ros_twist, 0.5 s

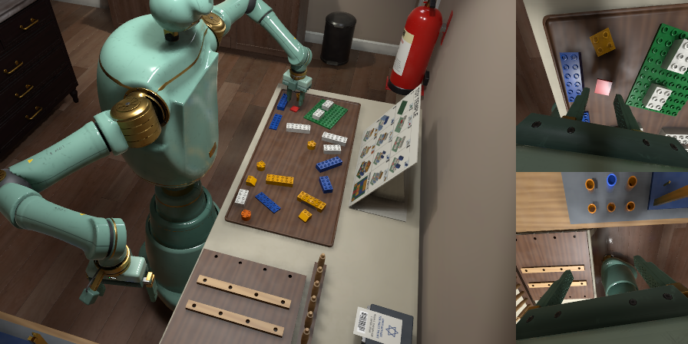R 157 -562 225, 0 0 -100, -99 -17 0, 110. L 324 500 55, 0 0 -100, 96 -30 0, 45. Base. Camera 547 -927 1091, -18 68 -72, 96 28 2

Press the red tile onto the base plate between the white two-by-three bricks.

right_twist: {linear: {x: 0.000, y: 0.000, z: 0.000}, angular: {x: 0.00, y: 0.00, z: 0.00}}
right_gripper: {position: 0.110}
left_twist: {linear: {x: -0.003, y: 0.001, z: -0.008}, angular: {x: 0.01, y: -0.02, z: 0.02}}
left_gripper: {position: 0.045}
cmd_vel: {linear: {x: 0.000, y: 0.000}, angular: {z: 0.000}}
